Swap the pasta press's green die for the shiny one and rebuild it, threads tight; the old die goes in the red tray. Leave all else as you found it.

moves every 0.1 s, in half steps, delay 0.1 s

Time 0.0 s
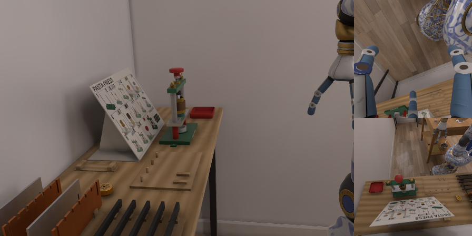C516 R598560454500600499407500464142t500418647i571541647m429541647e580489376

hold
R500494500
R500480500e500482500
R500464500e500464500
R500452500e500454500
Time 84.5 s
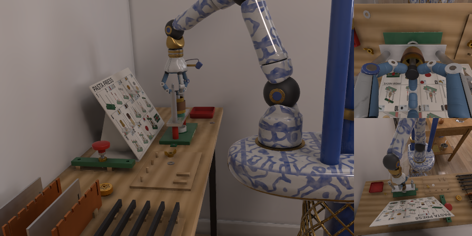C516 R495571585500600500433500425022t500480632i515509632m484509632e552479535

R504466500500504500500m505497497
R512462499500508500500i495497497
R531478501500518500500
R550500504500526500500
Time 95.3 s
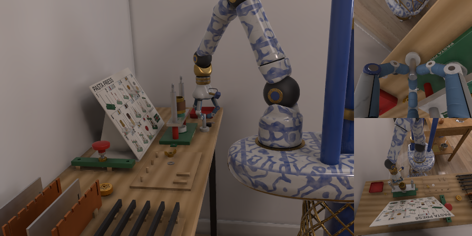C516 R521600593500600500400500494017t500482632i514508632m486508632e550482542

Rm496503501
Rm498501501
R500488500
R500466500i501500500
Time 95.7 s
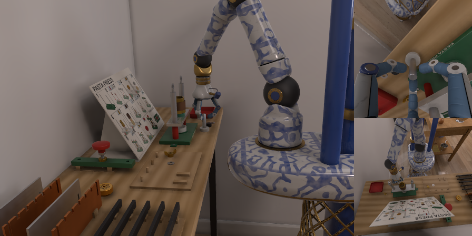C516 R521600593500600500400500494027t500478633i518511633m481511632e550482542

R500448500500496500500t500497500i503502500m497502500
R501436498500490500500
R497430496500480500500t500496500i504502500m496502500
R497430494500470500500t500497500i503502500m497502500
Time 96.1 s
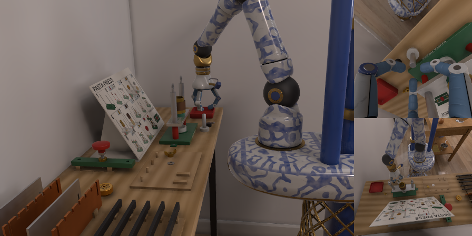C516 R521588593499600500401499489033t500475633i521512633m479512632e555479538

R491434486498466499500t500496500i504502500m496502500
R485440476498464499500t500496500i504502500m496502500
R477452463500464500500t500496500
R467466451500464500500t500496501i504502501m496502501
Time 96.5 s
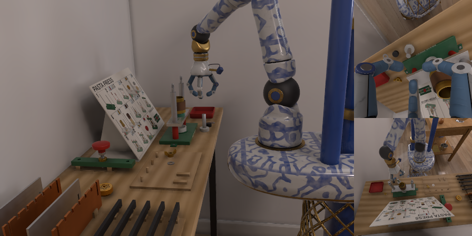C516 R519575589499600500406499465042t500471633i525514633m475514633e562476532

R456478454499462497500
R444484469498462499500t500496503i504503503m496502503
R437486487500464500500i503502503m497502503
R434486506500466500500
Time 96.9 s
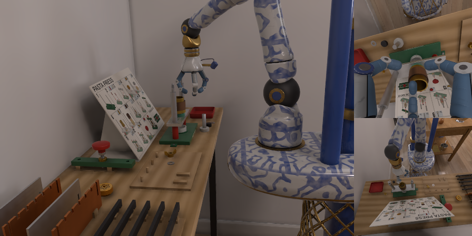C516 R509570582500600500420500441050t500467635i529517635m471516634e563476529

R437488517500470500500
R445490523499478502500
R463494519499486502500
R484498510
